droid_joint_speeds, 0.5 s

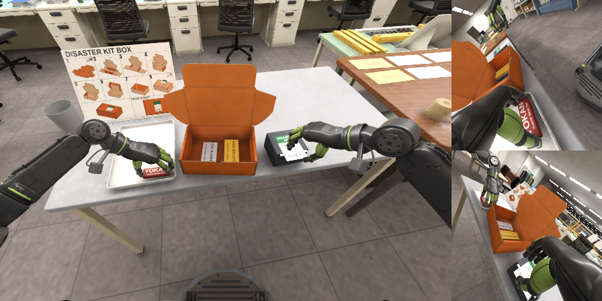R joints 22 58 -18 119 76 -58 -13, 454 -217 930, 18 19 -97, 66 70 26, 40, tips 16 19 124, 21 74 125, 4 74 125, -12 74 122, -28 77 109. L joints 40 52 -45 90 94 -72 -61, 459 245 813, 0 -1 -100, -15 99 -1, 85, tips 15 0 126, 21 -100 126, 4 -99 125, -13 -96 122, -28 -96 106. Torso joints 399. Base. Head 0 50. Camera 99 0 1363, 64 0 -77, 0 -100 0

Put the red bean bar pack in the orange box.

[0.00, 0.00, 0.00, 0.00, 0.00, 0.00, 0.00, 0.59, 0.000, 0.000, 0.000, 0.000, 0.000, 0.000, 0.000, 0.000, 0.000, 0.000, 0.000, 0.000, 0.000, 0.000, 0.000, 0.26, 0.01, 0.05, 0.35, -0.21, -0.03, 0.92, 0.27, 0.000, 0.000, 0.000, 0.000, 0.000, 0.000, 0.000, 0.000, 0.000, 0.000, 0.000, 0.000, 0.000, 0.000, 0.000, 0.000, 0.000, 0.000, 0.000, 0.00, 0.00]
